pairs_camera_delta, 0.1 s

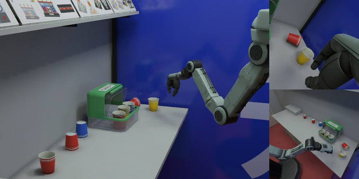R 229 17 2123, -13 88 46, -49 -46 74, 10, tips 19 35 149, 21 77 150, 8 52 89, -13 48 79. Base. Camera 742, 1 -97 -26

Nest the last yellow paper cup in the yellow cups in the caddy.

position x=-2 y=+2 z=+4 rotation rx=-0.2 ry=+0.1 rz=-0.2 grip=-1 index index_x=+0 index_y=+0 index_z=+0 middle middle_x=+0 middle_y=+0 middle_z=+0 ring ring_x=+0 ring_y=+1 ring_z=+0 | base forward=+38 left=+0 turn_left=+0.0
